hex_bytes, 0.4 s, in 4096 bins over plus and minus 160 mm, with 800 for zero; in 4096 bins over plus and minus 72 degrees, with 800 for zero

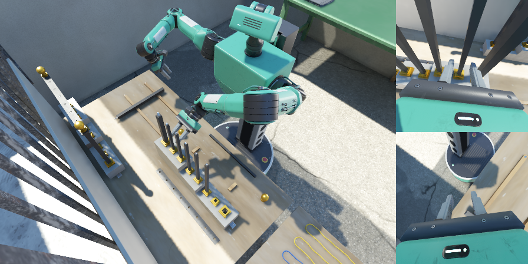R -208 966 1047, 50 87 -3, -7 0 -100, 40. L -133 889 551, -66 49 -57, -65 1 76, 36. Base. Camera 1121, -3 84 55, 100 3 0

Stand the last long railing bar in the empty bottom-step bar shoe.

8057FF800800800800A3666A81650B88873273EACB800800800
